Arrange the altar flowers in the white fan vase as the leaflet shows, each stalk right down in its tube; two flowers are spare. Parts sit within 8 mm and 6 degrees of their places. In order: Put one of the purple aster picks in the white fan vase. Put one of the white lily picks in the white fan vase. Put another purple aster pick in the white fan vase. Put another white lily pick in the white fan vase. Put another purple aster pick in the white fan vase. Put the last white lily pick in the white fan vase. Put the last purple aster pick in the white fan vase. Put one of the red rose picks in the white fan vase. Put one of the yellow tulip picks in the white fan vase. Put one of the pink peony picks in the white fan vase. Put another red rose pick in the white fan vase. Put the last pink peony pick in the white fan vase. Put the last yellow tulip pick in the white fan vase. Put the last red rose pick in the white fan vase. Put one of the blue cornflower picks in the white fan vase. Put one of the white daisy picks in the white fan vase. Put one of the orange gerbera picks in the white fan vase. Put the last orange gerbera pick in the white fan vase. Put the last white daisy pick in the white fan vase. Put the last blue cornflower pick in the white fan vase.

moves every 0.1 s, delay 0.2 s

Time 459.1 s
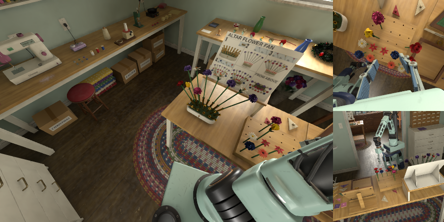C555 R661623293499599514600501498073e589512271

R531507483500503501500
R519508490
R509507496500501500500
R503505499
hold
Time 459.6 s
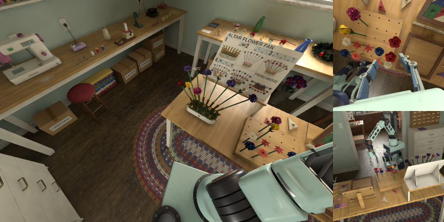C555 R678626284496599514600505494073e601521270

hold
hold
hold
R500504500
R500508501
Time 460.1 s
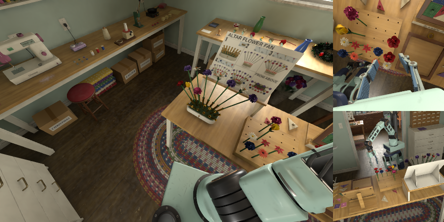C555 R678627284496599514600505493072e601521270

R500515501
R499520501
R499523500
R499523500
R500520500
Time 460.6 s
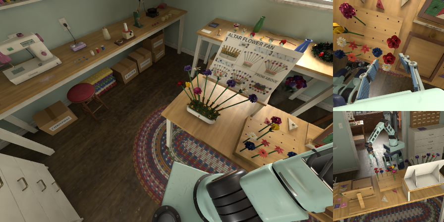C555 R678634285496599513600505493072e604524270

R499516499
R500509499
R500504500
hold
hold
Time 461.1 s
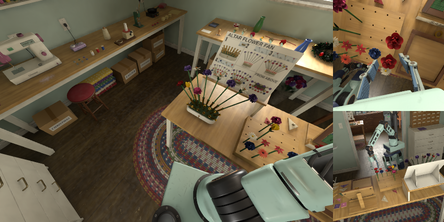C555 R678643284496599514600505493073e606527271

R500500500500500500472
hold
hold
hold
hold
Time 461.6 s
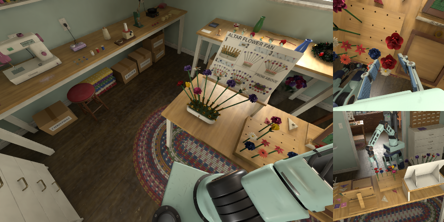C555 R678643285496599514600505493054e606527271

hold
hold
R500500500500500500491
hold
hold
hold
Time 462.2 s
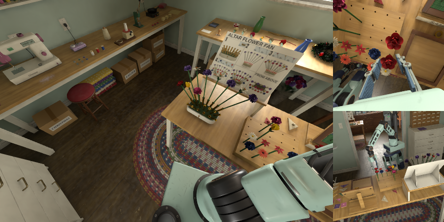C555 R678643285496599514600505493051e606527271

hold
R500498500
R500495500
R500488500
R501479500e492492502
R501467501500499500500e489489501
R502458501500498500500e487487498
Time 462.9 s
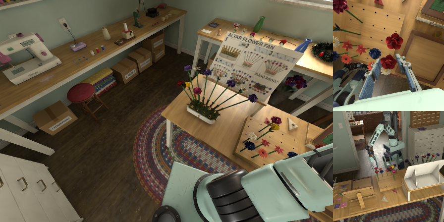C555 R678639285496599513600504493051e604525271

R502451501500497500500
R501448501500497500500
R501448500500497500500
R501449501500497501500
R496455505500497501500
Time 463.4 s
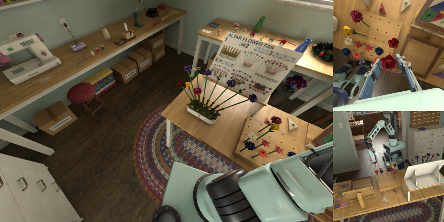C555 R679614285497599513600503498051e597518269

R489464510501497500500
R477477518501497499500
R466490524501496499500
R460499528501496499500
R457503529502496499500
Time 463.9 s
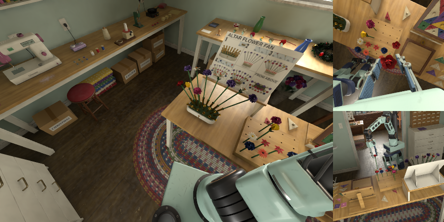C555 R671595291497599514600503503051e586510268

R456504530502496498500
R456504531502496498500
R456503530502496499500
R456504530502496499500
R456504530502496499500
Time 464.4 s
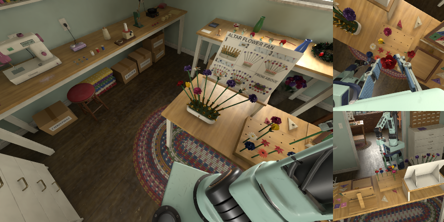C555 R648596307500598518599498511051e568501265

R456504530501496498500
R456504530501496498500
R456504531502496499500
R456504530502496499500
R456505530502496499500
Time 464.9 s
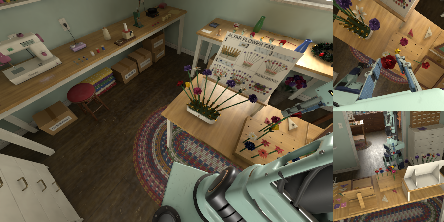C555 R623599324502598520598494518051e555498261

R456505530502496498500
R456504530502496498500
R457504530502496499500
R456505530502496499500
R456505531503496498500
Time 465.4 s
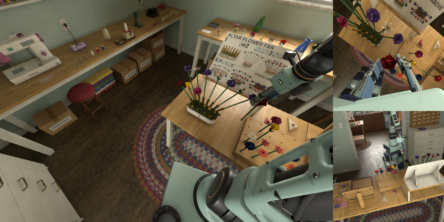C555 R598601341504597524596490525051e548497260

R456505530503496498500
R456505530502496499500
R457505530502496499500
R459506529502496498500
R462509527502496498500
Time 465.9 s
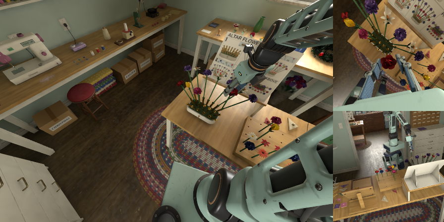C555 R574604358506596528594485532051e547497264

R472513522502497499500
R483516515
R493514509501499500500
R499511504
R501507501
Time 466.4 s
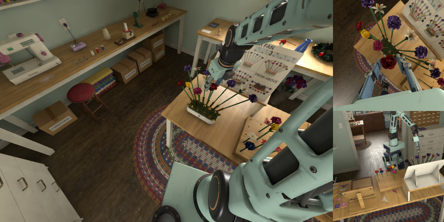C555 R558611369507595530592482536051e547499274

hold
R500501500
hold
hold
hold
R501501500
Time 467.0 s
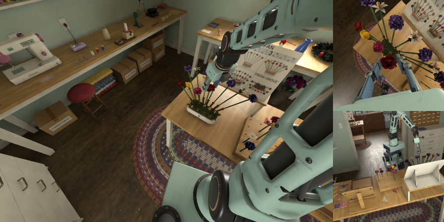C555 R558613370507595531591482536051e547500275

R501503500
R501506501
R501509502
R501511502
R502512502
R502514502
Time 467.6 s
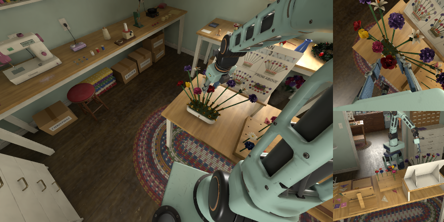C555 R559617371507595530591482536051e548501278

R502517503
R502519504
R502518503
R502515503
R502511502
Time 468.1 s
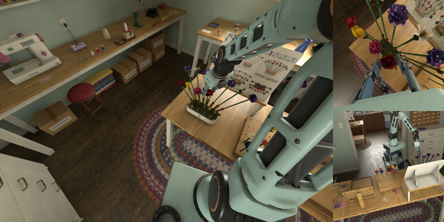C555 R560626373507595530591482536051e550503284

R502507501
R501506500
hold
R501506501
hold
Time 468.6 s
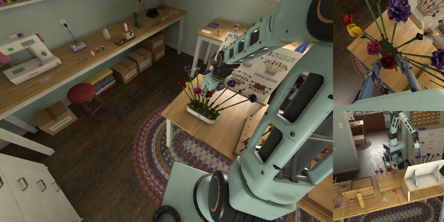C555 R560629374507595531591481536051e551504287

hold
R501506500500500500519
hold
hold
hold
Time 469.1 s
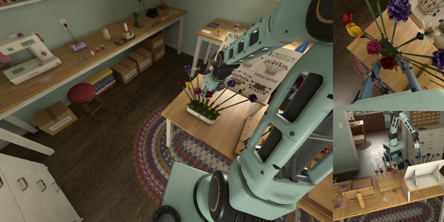C555 R561630373507595530591482536063e551505287

hold
hold
hold
R500497500
R499492499
R498481497
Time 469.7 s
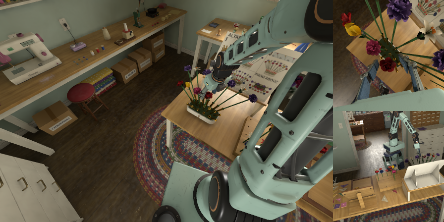C555 R561630373507595531591482536070e551504287

R497472494
R499466490500501500500
R503467487499502501503
R514478481499503502500
R526491476499504502500
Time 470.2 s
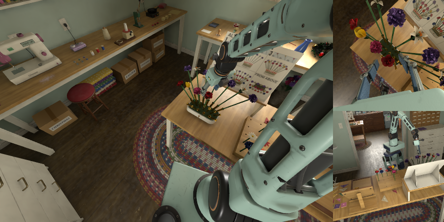C555 R560617370507595531592482535070e548500275

R535501473498505503500
R539505471498506503500
R540508469498506503500
R540507470499506503500
R540507471499506503500
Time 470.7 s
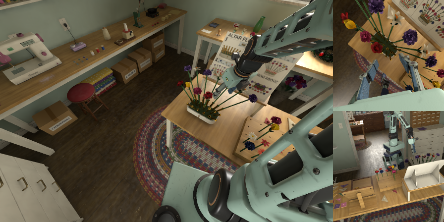C555 R577614356505596528595487527073e550498267

R541507473498506502500
R542508479498506502500
R546507485498506502500
R548507492498506503500
R549506497499506503500
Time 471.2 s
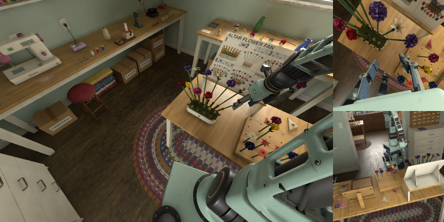C555 R600618342503597526598493516073e557499268

R550506498499506502500
R550506499499506502500
R550506499499506502500
R550506499499506502500
R549506499499506502500
